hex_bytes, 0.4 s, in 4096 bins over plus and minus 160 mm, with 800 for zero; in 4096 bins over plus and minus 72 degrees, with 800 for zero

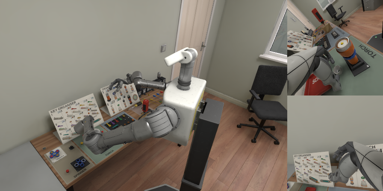R -214 840 1402, -59 64 -49, -64 0 77, 52, tips 13 17 134, 26 85 135, 7 85 135, -11 43 71. L -301 1127 1080, 0 100 0, -68 0 -73, 27, tips 15 -21 122, 16 -81 124, 7 -47 80, -11 -43 71. Base. Camera 1152, 3 53 85, 100 -5 0

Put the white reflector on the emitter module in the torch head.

8008008008008008007EB8008008008008008008008008008008008007F97FE882800800800BE9800800800800800800800800800800800800800800800
